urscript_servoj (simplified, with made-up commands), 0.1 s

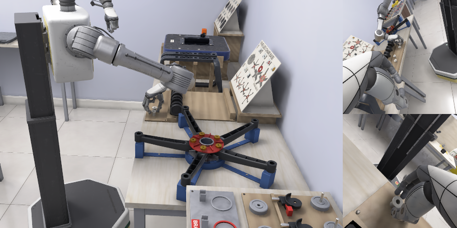R joints 62 28 -82 79 -75 84 66, 436 -25 820, 0 0 -100, -99 16 0, 28, tips 15 29 134, 25 73 135, 7 73 135, -11 43 71. L joints 79 119 -90 104 145 -77 -90, 365 580 1092, 0 0 -100, -17 99 0, 4, tips 17 -36 122, 19 -66 124, 7 -47 80, -11 -43 71. Torso joints 762. Base. Camera -117 -1516 1620, 36 81 -46, 92 -38 4
right: servoj([1.0856, 0.4958, -1.4355, 1.3797, -1.3012, 1.4580, 1.1574])
right: rq_move(185)
right: set_thumb([0.015, 0.029, 0.134])
right: set_index([0.025, 0.073, 0.135])
right: set_middle([0.007, 0.073, 0.135])
right: set_ring([-0.011, 0.043, 0.071])
left: servoj([1.3863, 2.0834, -1.5698, 1.8082, 2.5297, -1.3384, -1.5720])
left: rq_move(245)
left: set_thumb([0.017, -0.036, 0.122])
left: set_index([0.019, -0.066, 0.124])
left: set_middle([0.007, -0.047, 0.080])
left: set_ring([-0.011, -0.043, 0.071])
set_torso([0.762])
set_base([0.000, 0.000, 0.0000])

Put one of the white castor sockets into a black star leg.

right: rq_move(204)
right: set_thumb([0.016, 0.033, 0.134])
right: set_index([0.025, 0.070, 0.135])
right: set_middle([0.007, 0.068, 0.135])
left: rq_move(246)
left: set_index([0.018, -0.065, 0.124])
set_base([0.000, 0.000, 0.0001])
